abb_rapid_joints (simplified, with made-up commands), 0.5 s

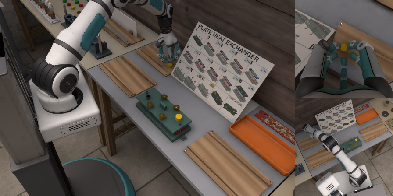R joints -29 53 74 -17 58 -34, 646 255 57, 5 -25 -97, 31 92 -22, 37, tips 0 -26 147, 25 -8 147, 16 22 146, -15 22 147, -25 -8 147. Torso joints 667. Base. Camera 50 -701 886, 31 63 -71, 90 -43 2
MoveAbsJ [-29.0,53.2,73.9,-16.8,58.3,-33.6], v10, fine, tool0;
g_MoveTo 37.2;
Set_thumb [0.0,-26.2,146.5];
Set_index [25.0,-7.8,146.8];
Set_middle [15.8,21.7,146.3];
Set_ring [-15.5,21.9,146.9];
Set_little [-25.1,-8.1,146.5];
Set_torso [667.0];
Set_base [0.0,0.0,0.0];

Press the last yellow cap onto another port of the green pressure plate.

MoveAbsJ [-28.3,55.5,73.8,-17.3,56.0,-33.4], v60, fine, tool0;
g_MoveTo 33.7;
Set_thumb [0.0,-25.1,146.5];
Set_index [23.8,-7.8,146.8];
Set_middle [14.4,20.2,146.1];
Set_ring [-14.4,19.7,146.9];
Set_little [-24.1,-8.1,146.5];
Set_base [0.0,0.1,0.0];
